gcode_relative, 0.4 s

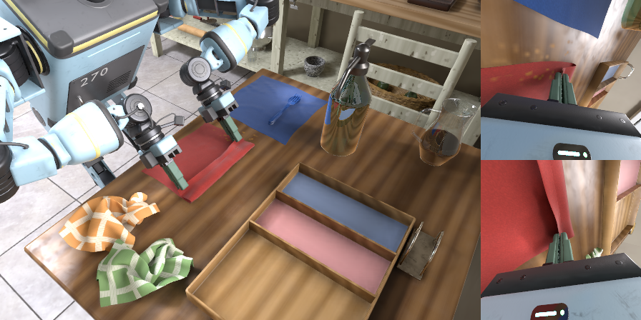R 522 -132 785, 64 -2 -77, 77 1 64, 2. L 520 87 785, 64 0 -76, 76 0 64, 2. Base. Camera 991 -496 1446, -43 56 -71, 79 61 0

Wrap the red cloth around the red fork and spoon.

T1 G91 G1 X0.0 Y0.0 Z0.0 A0.0 B0.0 C0.0 S0.0
T2 G91 G1 X0.0 Y0.0 Z0.0 A0.0 B0.0 C0.0 S0.0
